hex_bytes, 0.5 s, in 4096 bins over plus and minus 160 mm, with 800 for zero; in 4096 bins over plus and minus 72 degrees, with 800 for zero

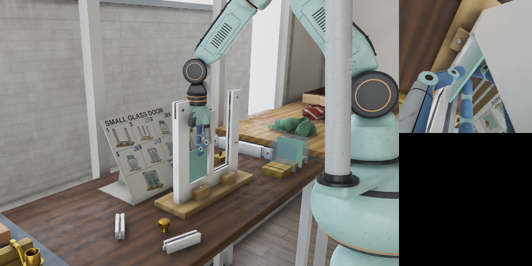R -4 364 1044, 1 100 0, -77 1 64, 13, tips 0 -9 146, 13 10 147, -13 10 147. Base. Camera 525, 0 28 96, 100 -1 0

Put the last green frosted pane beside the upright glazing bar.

8068485A97F5809800C4A80076880C8477FA7FF7B98107EF800800800
